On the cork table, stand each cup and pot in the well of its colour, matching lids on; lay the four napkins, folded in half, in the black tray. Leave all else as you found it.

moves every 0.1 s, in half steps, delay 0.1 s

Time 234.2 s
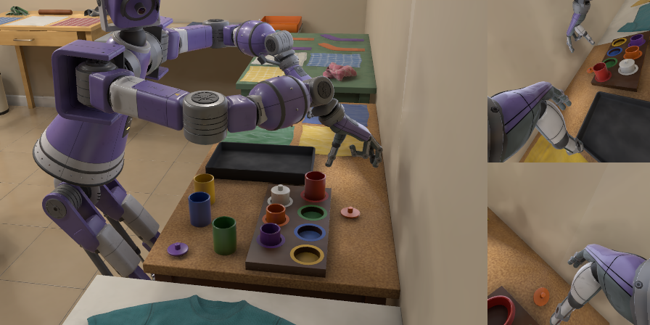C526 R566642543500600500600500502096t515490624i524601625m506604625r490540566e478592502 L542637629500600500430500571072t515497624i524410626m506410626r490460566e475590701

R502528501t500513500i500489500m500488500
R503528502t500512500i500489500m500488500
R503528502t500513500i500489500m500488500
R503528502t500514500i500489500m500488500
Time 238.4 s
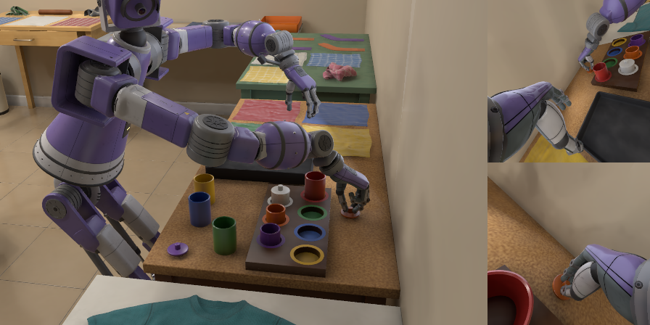C526 R569676545500600499600500502008t515533625i524554626m507557626r490540566e479610511 L542637629500600500430500571072t515497624i524410626m506410626r490460566e475590701

Rt501513496i499495498m499495498
Rt501511497m500495498r500500497
Rr500500497
Rm500494497
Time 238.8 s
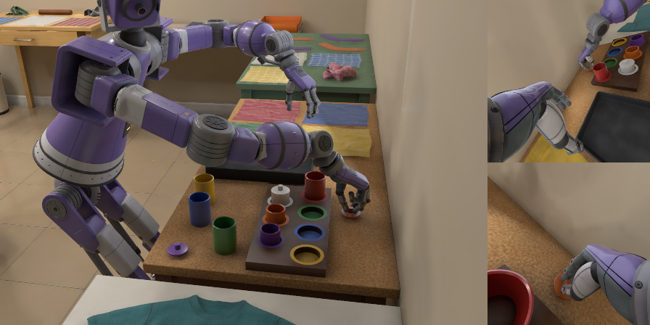C526 R569676545500600499600500502005t515536624i524555625m506557625r490540563e479610511 L542637629500600500430500571072t515497624i524410626m506410626r490460566e475590701

Rr500500497
R500498500
R500490500r500501497
R500478500
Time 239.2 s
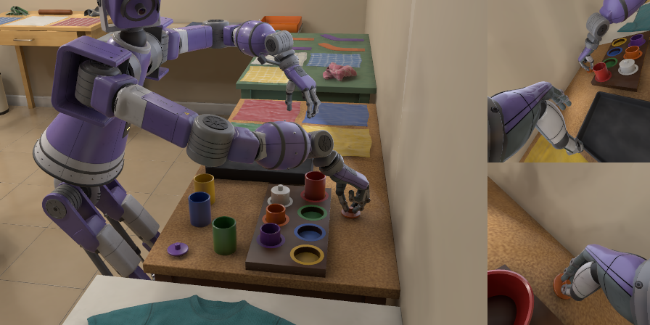C526 R569676545500600499600500502005t515536624i524554625m506557625r490540559e479610511 L542637629500600500430500571072t515497624i524410626m506410626r490460566e475590701

R500466500
R498458499r500501498
R491456496500498500500
R479456494500494500500e488474466
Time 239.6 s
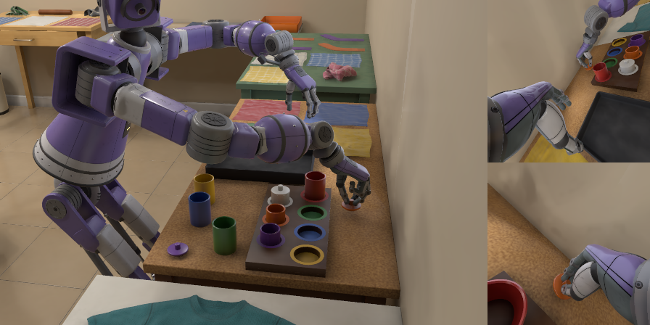C526 R568669545500600499600500502005t515536624i524554625m506557625r490542557e479607509 L542637629500600500430500571072t515497624i524410626m506410626r490460566e475590701

R462460491500490500500e477474450
R445466487500486500500e468476439
R433468483502484501500e457482433
R429468482502484501500
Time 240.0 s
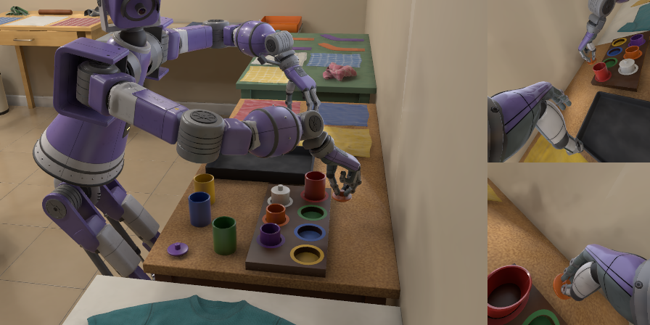C526 R560661543501600499600499510005t515536624i524554625m506557625r490542556e475602499 L542637629500600500430500571072t515497624i524410626m506410626r490460566e475590701

R426468482502482501500
R424472481499482502500
R428476483499484502500
R429482485502484501500
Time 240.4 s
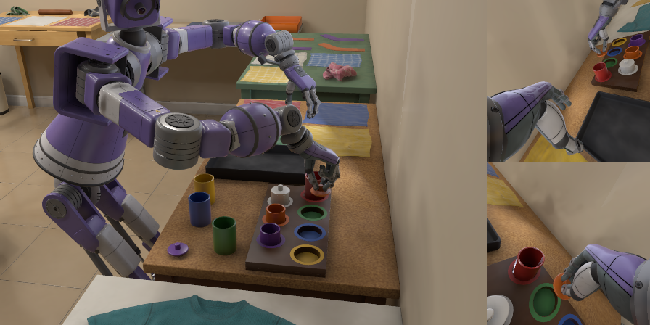C526 R545655539501600499598499521005t515536624i524554625m506557625r490542556e465599487 L542637629500600500430500571072t515497624i524410626m506410626r490460566e475590701

R429492485502484501500
R430498483500484500500e449488462
R431502486499484502500
R432502487500486503500
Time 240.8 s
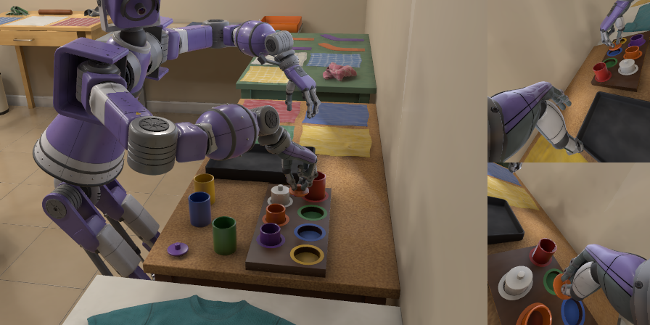C526 R530653536501600499595499532005t515536624i524554625m506557625r490542556e453597478 L542637629500600500430500571072t515497624i524410626m506410626r490460566e475590701

R440504487500486503500
R448506489500488500500
R466514492
R482520497
